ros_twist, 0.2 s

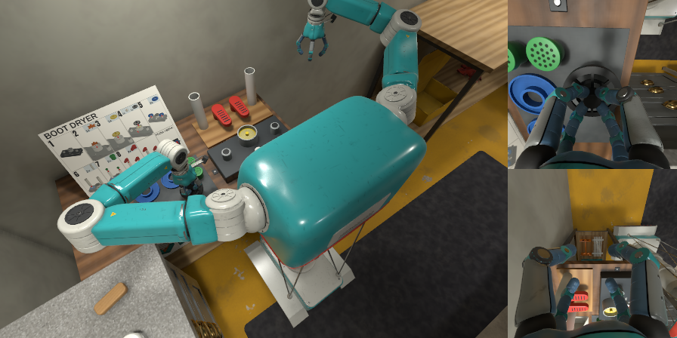R 493 -362 249, 0 0 -100, -69 72 0, 60, tips 0 -37 123, 37 0 123, 0 37 123, -37 0 123. L 337 310 70, 0 0 -100, -70 -71 0, 17, tips 0 14 123, 15 0 123, 0 -16 123, -16 0 122. Base. Camera -196 328 914, 47 -25 -85, -55 -83 -6

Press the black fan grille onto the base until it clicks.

right_twist: {linear: {x: 0.000, y: 0.000, z: 0.000}, angular: {x: 0.00, y: 0.00, z: 0.00}}
right_gripper: {position: 0.060}
right_thumb: {thumb_x: 0.000, thumb_y: 0.000, thumb_z: 0.000}
right_index: {index_x: 0.000, index_y: 0.000, index_z: 0.000}
right_middle: {middle_x: 0.000, middle_y: 0.000, middle_z: 0.000}
right_ring: {ring_x: 0.000, ring_y: 0.000, ring_z: 0.000}
left_twist: {linear: {x: 0.024, y: -0.111, z: 0.178}, angular: {x: 0.00, y: 0.00, z: 0.00}}
left_gripper: {position: 0.002}
left_thumb: {thumb_x: 0.000, thumb_y: 0.000, thumb_z: 0.000}
left_index: {index_x: 0.000, index_y: 0.000, index_z: 0.000}
left_middle: {middle_x: 0.000, middle_y: 0.000, middle_z: 0.000}
left_ring: {ring_x: 0.000, ring_y: 0.000, ring_z: 0.000}
cmd_vel: {linear: {x: 0.000, y: 0.000}, angular: {z: 0.00}}
